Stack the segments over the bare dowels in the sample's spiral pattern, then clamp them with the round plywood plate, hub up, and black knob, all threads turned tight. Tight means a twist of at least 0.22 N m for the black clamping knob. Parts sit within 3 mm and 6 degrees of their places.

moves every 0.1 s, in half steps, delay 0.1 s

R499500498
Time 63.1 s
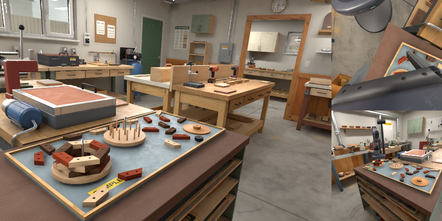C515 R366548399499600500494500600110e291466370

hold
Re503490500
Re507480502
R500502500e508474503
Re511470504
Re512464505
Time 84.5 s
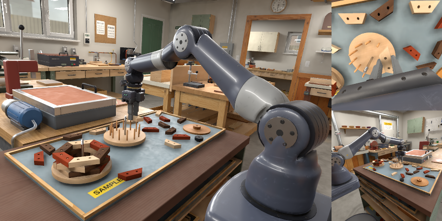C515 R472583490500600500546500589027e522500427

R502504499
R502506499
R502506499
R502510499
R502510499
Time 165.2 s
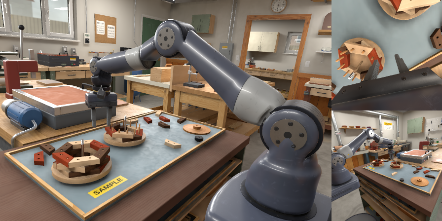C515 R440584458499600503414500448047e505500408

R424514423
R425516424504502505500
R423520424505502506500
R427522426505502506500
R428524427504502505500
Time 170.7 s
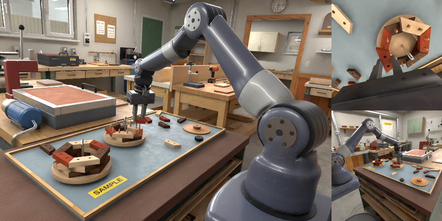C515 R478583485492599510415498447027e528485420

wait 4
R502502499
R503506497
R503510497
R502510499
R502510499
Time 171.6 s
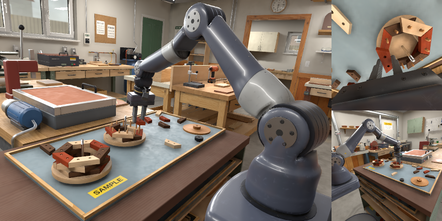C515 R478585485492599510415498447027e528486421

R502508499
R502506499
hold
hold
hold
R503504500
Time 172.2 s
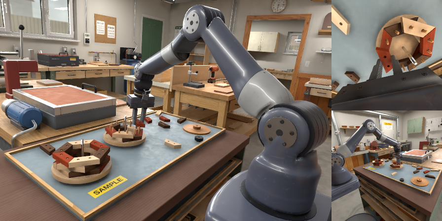C515 R478587485492599510415498447027e528487421

R504512502
R504520499
R504522499
R504518499
R503512500
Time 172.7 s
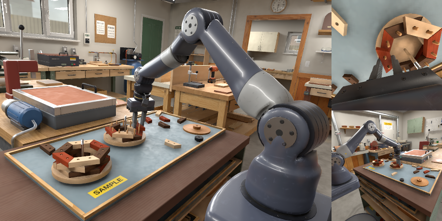C515 R478592485491599510415498447027e527489422

hold
hold
R503500500502500499510
R503500500502500499507
R503500500500500500500
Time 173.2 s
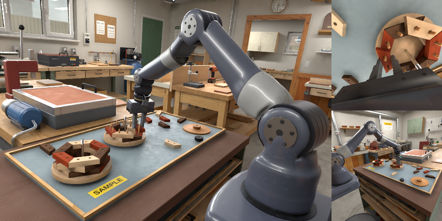C515 R478593485492599511415499447027e526489422

hold
hold
hold
hold
R502498499
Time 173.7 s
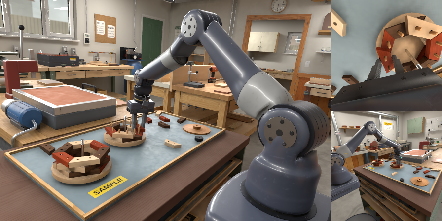C515 R479593485492599510415499447034e527490423

R503492497
R507464496500498500500
R517438493499494498516
R548450479496488495500
R580480467495482494500
R596506461493480492500
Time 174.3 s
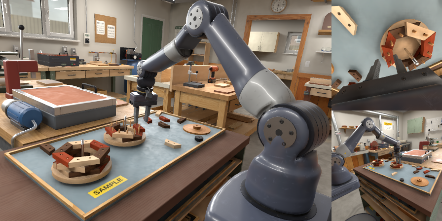C515 R488584481494600508420500440050e533480418

R598522459493480492500
R593534461493480492500
R589542462495480494500
R576548468495484494500
R557552474496486495500
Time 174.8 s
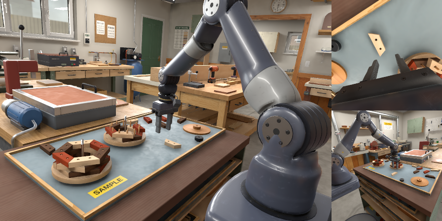C515 R511592471498600502432500427050e542475418

R529546488497492497500
R510536496
R502522499
R500514497
hold
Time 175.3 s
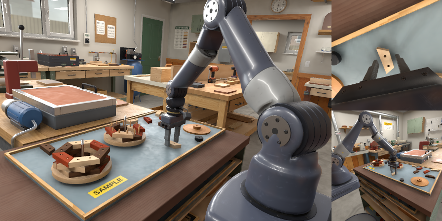C515 R516602469500600500435500424050e541479422

hold
hold
R501502502500498500488
R500504503500498500460
R500504500500498500460
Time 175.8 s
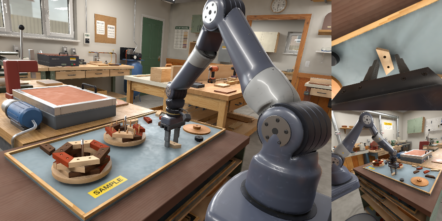C515 R516603469500600500436500423039e541479422

R500500500500500500461
hold
hold
hold
R500494500500498500500
R496464501500492500500
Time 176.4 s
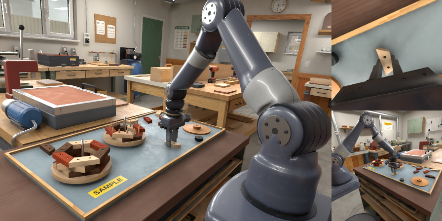C515 R516603469500600500436500423027e541479422

R484434506500484500500
R461426516500476500500
R437434526500468500500
R421446532500466500500
R414458536500466500500
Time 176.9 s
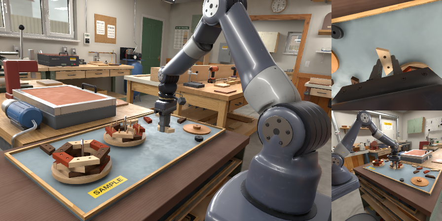C515 R503586475500600500456500410027e538477418

R408468538500466500500
R408476538501466502500
R407480539501466502500
R408486538501468502500
R411496538501468502500
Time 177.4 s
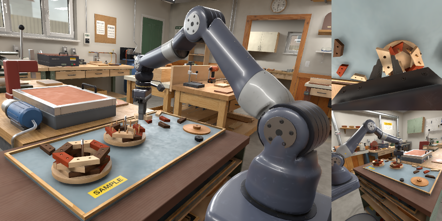C515 R475580487500600500491500400027e526492423

R421504535501472502500
R448514522501482502500
R475520511501490502500
R495512504
R500502500
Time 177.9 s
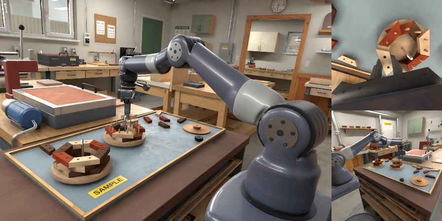C515 R465583492500600500503500400027e518507428

R502498499500500500500
hold
hold
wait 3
R503502500
R501508502
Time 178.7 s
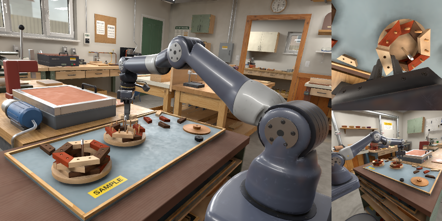C515 R465584492500600500503500400027e518507428

R501510502
R503510500
R503510497
R502510499
R502506499
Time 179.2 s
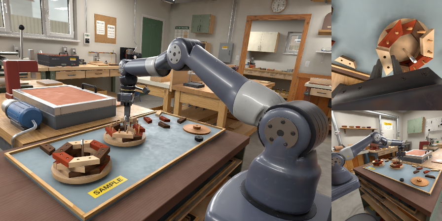C515 R465587492500600500503500400027e518509429

hold
hold
R503506500
R501514502
R501520502
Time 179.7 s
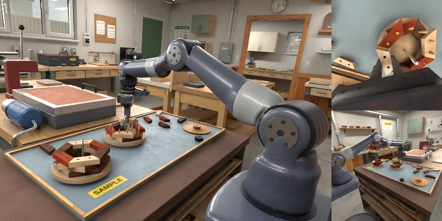C515 R465589492500600500503500400027e517510429

R501520502
R503518500
R503512500
hold
R501502502
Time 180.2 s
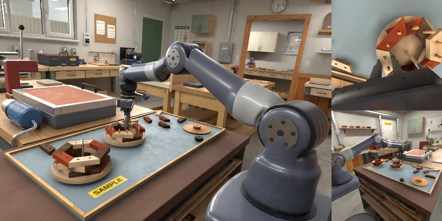C515 R465593492500600500503500400027e517512429

hold
hold
R501498502501500502510
R501498502501500502507
hold
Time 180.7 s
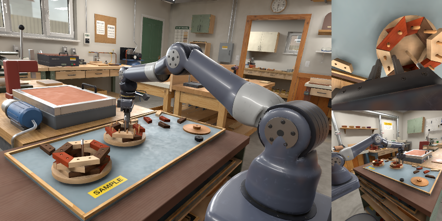C515 R465593493499600500504500400037e517512430

hold
R503492497
R502464499
R496434495500502500516
R473434476503510503500
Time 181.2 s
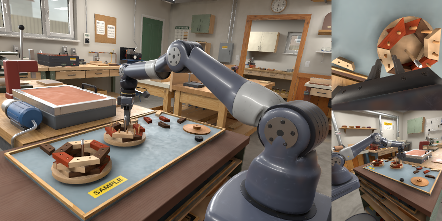C515 R465586492499600500503500400036e518509428

R446454451504520505500
R429480437504526507500
R423496434504526510500
R423506434504526510500
R422510433502526509500
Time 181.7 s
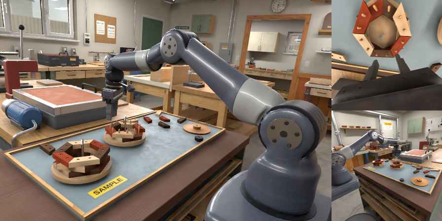C515 R446581477493600505480504402050e511504418

R422514433502524509500
R422516436504524510500
R425520436502526511500
R423522434501526510500
R423522434501524510500
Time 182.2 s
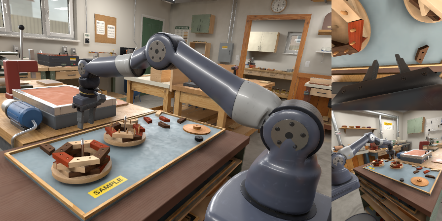C515 R424586459487599510457503410050e501509409

R426524437502524511500
R427526439501524513500
R427530439499524511500
R439538449499522511500
R457542463499516508500
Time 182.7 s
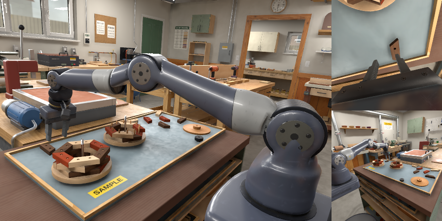C515 R404595443480597514438499422050e491525400

R479536479500508506500
R495530494
R503518500
R504512502
hold
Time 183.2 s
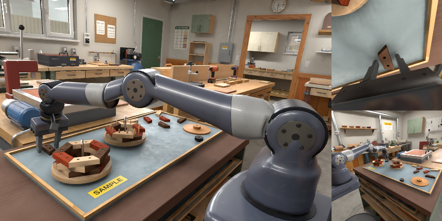C515 R400603441479597515435497424050e490532398

R503500500
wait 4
R504498502
hold
hold
hold
R506496500500500500488
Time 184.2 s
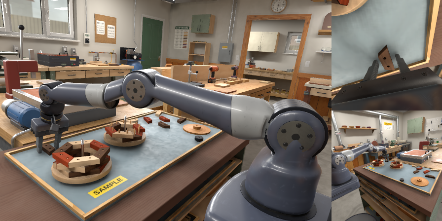C515 R401603441479597515435497424050e490532399

R507494502500500500460
R504494502500500500460
R503496500500500500461
R503498500
hold
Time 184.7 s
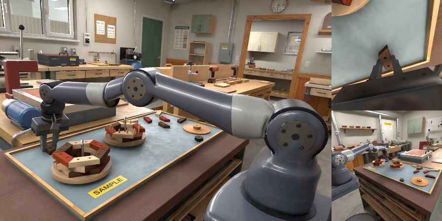C515 R401602441479597515435498424027e490531399

hold
R506496500500498500500
R515480505499488498500
R531462510500478497500
R544460517500472494500
R553468518500468494500
